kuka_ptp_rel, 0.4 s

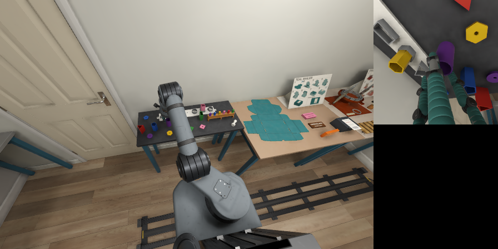R joints -43 32 59 88 -7 13 91, 703 203 107, 38 6 -92, -91 -15 -39, 49. Torso joints 877. Base. Head -9 52. Camera 13 157 883, 61 -10 -79, -16 -99 0

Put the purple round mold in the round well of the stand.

PTP_REL {A1 11.52, A2 -5.04, A3 0.71, A4 -5.60, A5 5.33, A6 5.77, A7 -11.65}
GRIP(37.7)
